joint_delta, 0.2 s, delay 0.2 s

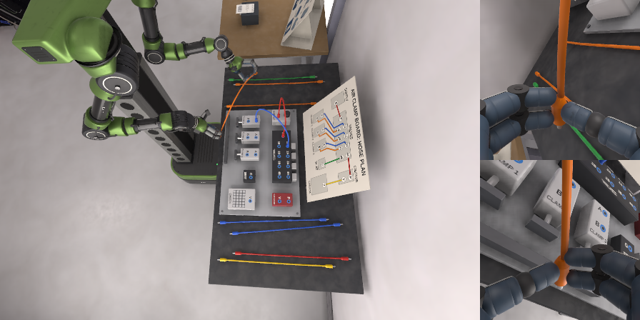R joints -11 -50 133 19 -58 44, 304 -189 918, 78 -15 -61, 33 -72 61, 4, tips 0 -9 127, 12 12 131, -12 12 132. L joints 8 -24 117 36 -72 -11, 473 160 934, 90 -28 -33, -43 -44 -79, 4, tips 0 10 127, 12 -12 131, -12 -12 131. Torso joints 700. Base. Camera 550 -713 2014, -12 33 -94, 99 5 -11

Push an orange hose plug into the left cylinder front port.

R492501500494502509496t500507496i500493496m500490494 L502500499501499498496t500493496i500507496m500509495 B502390500
